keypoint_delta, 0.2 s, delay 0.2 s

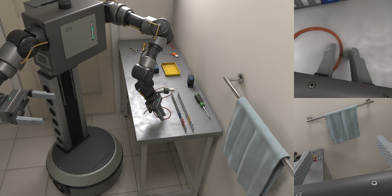R -308 550 627, 100 7 -2, -2 1 -100, 110. L 113 920 1007, 49 86 -14, -26 0 -96, 25. Camera 1742, 2 62 78, 100 -3 0

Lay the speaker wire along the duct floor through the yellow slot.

R500500500499500500499500500 L500503500500501500500501500
